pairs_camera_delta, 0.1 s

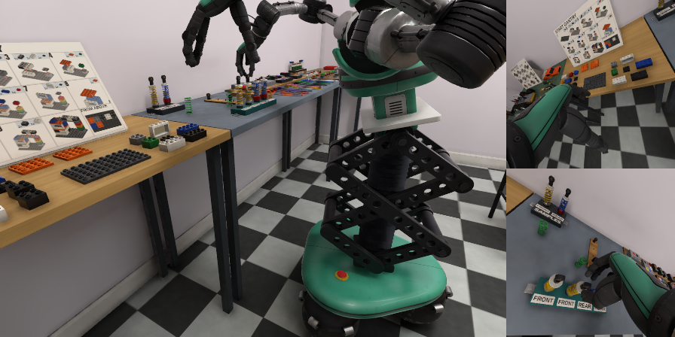R -25 -370 1062, 4 91 41, -69 -27 67, 27, tips 15 26 125, 23 67 125, 6 68 125, -10 41 66, -22 39 59. L -55 -211 522, 4 91 42, 99 1 -12, 96, tips 15 12 123, 21 -106 124, 4 -106 125, -13 -107 122, -28 -104 102. Base. Camera 1042, -3 -91 -41

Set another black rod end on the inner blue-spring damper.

R: position x=-8 y=-32 z=-2 rotation rx=+0.1 ry=+3.6 rz=+1.6 grip=-10 thumb thumb_x=+0 thumb_y=+6 thumb_z=+0 index index_x=+0 index_y=-4 index_z=+0 middle middle_x=+0 middle_y=-5 middle_z=+0 ring ring_x=+0 ring_y=+0 ring_z=+0 little little_x=+1 little_y=+0 little_z=+0 | L: position x=+0 y=+0 z=+0 | base forward=+0 left=+0 turn_left=+0.0
